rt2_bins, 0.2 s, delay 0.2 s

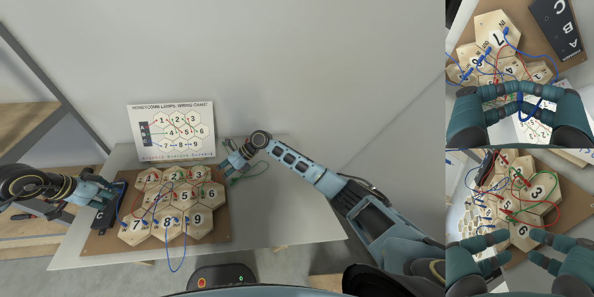R 466 -27 141, -11 67 -73, 67 -49 -56, 24, tips 19 -20 109, 19 20 109, -19 20 109, -19 -20 109. L 385 347 192, 29 -25 -93, 67 74 1, 0, tips 19 5 108, 19 -6 108, -19 -8 110, -19 9 109. Base. Head -5 48. Camera 131 -6 671, 67 -6 -74, -9 -100 0

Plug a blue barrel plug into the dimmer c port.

0 129 120 115 90 147 62 201 128 128 128 128 128 128 128 128 128 128 128 128 123 152 98 133 136 124 255 128 128 128 128 128 128 128 128 128 128 128 128 128 128 128 128 128
